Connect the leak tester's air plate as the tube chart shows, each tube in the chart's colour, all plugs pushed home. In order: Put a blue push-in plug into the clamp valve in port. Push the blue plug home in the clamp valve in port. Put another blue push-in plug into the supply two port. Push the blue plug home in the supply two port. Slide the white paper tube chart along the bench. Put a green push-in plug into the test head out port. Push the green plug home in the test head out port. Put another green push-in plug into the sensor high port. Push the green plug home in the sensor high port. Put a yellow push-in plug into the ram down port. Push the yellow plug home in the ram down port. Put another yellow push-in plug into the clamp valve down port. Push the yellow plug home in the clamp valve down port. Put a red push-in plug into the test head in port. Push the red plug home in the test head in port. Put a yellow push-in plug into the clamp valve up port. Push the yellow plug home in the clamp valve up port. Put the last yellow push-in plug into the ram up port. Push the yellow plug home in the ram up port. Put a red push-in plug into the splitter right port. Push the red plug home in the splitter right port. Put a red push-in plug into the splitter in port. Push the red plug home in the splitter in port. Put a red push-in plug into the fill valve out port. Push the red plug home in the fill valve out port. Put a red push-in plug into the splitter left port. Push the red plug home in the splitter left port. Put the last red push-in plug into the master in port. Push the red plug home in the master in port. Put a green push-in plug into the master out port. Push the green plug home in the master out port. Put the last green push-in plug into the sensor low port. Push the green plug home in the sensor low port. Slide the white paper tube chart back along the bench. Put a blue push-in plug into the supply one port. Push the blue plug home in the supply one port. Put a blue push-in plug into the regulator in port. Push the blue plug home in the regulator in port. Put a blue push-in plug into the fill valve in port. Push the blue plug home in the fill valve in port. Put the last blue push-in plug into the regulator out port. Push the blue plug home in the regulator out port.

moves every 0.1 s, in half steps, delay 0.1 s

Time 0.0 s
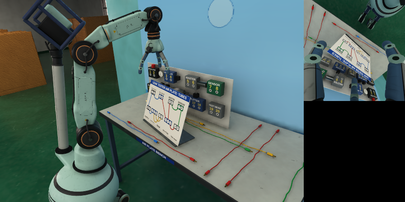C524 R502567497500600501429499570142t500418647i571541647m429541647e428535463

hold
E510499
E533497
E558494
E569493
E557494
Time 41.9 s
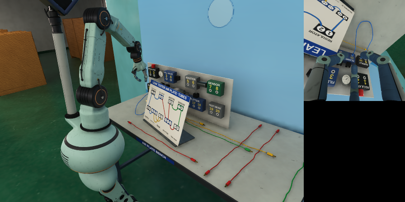C524 R476609593515596525443487581036t500474647i522513647m477513647e434503510

R523478462490536508500
R525478462489536509500
R527480463491536511500
R528480461492536509500
R527482463491534506500
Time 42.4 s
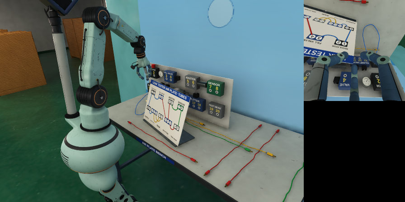C524 R482603582512599513475491596036t500474647i522513647m477513647e435502507

R529484464490534508500
R532484463492536509500
R533486464492536509500
R533486464492536509500
R533488464493536507500
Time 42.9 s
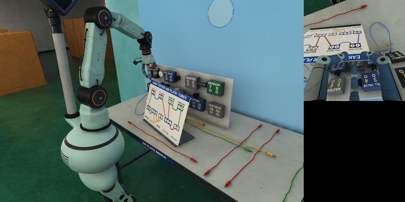C524 R491598572506600502508498600036t500474647i522513647m477513647e437503507

R536488464493536507500
R538488465492536509500
R540490464490536508500
R540492464490536508500
R540494464493534507500
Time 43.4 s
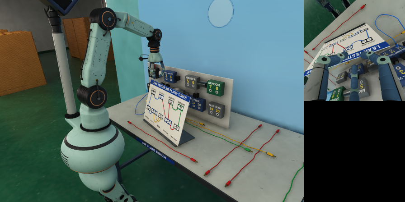C524 R499595563498600495538506592036t500474647i522513647m477513647e443504508

R542496466493536507500
R545498465492536509500
R547500466492534509500
R548504467490536508500
R544510469489534509500
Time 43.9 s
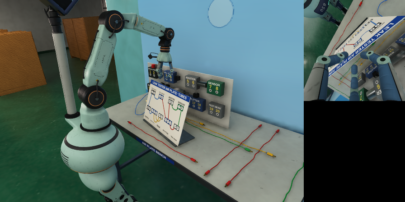C524 R511594553487599490565516574036t500474647i522513647m477513647e453508510

R537516477489528509500
R530520484489524509500
R518520491491516506500
R508516496494510506500
R501508498
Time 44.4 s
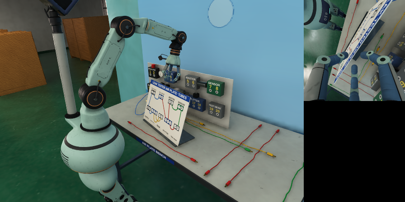C524 R521598547475596485581529551036t500474647i522513647m477513647e464515513

hold
hold
hold
R494522498t500506500i495497500m505497500
R487544494
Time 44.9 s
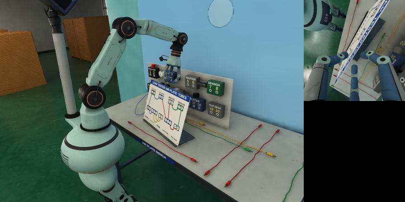C524 R521600547473595484581531549036t500474647i522513647m477513647e465516514

R485556490t500506500i495497500m505497500
R485556490t500506500i495497500m505497500
R487546491t500506500i495497500m505497500
R487534494t500506499i499499499m505496499
R492520497t500506500m505495499
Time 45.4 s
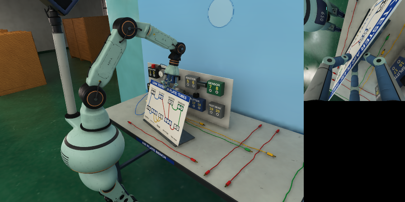C524 R518612545473595484581531549020t500484647i515510647m484510647e466516514

R497510498t500505500m505495499
Rt500505500m505496499
Rt500505500m505495499
Rt500505500m505495499
Rt500502500m505495499
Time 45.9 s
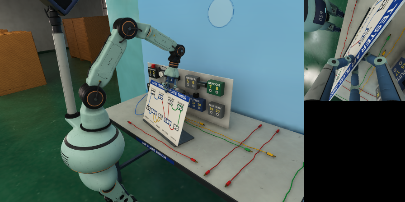C524 R517615544473595484581531549011t500492647i516510646m490508648e466517514

R497498501t500500499m506494498
R496492499t500502499m505494498
R495482497t500516491i482489490m520485486
R493472496t500530479i467480473m534477466
R489468491t500537468i462476460m539472450
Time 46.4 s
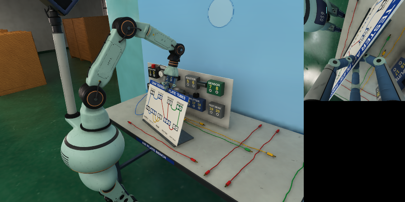C524 R516613544473595484581531549002t500494647i510508644m497508646e465516514

R477462484i466478463m534473456
R463464476m535473454
R453466473499500502500
R445474475
R435484483
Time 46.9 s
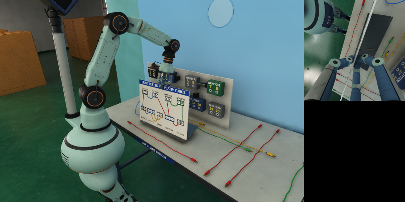C524 R509607539474595484582530549000t500495646i508507643m499508645e457510509

R430490494
R425492508m533473455
R426494521i465480464
R430494533
R429494542
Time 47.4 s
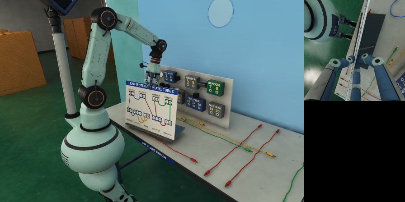C524 R488605539474595484581531549000t500495646i509506643m501508644e444504504

R430494547
R436494549
R438494553m532472456
R439496556
R442496555
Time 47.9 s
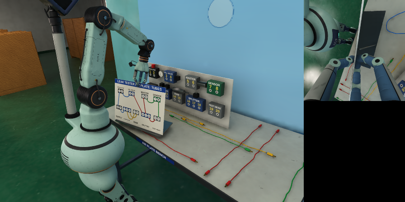C524 R470605552473595483581531549000t500495646i509505643m501508644e438502505

R441494557
R442494558m532472455
R442496558
R442496558
R445494557
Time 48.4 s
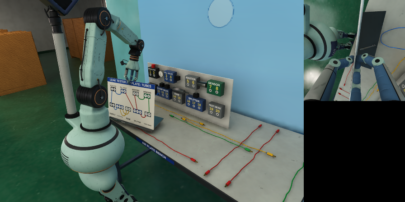C524 R453606567473595483581532549000t500495646i509505643m501508644e435503510

R445494557
R444496559
R445496557
R447496558t500535469
R446496556
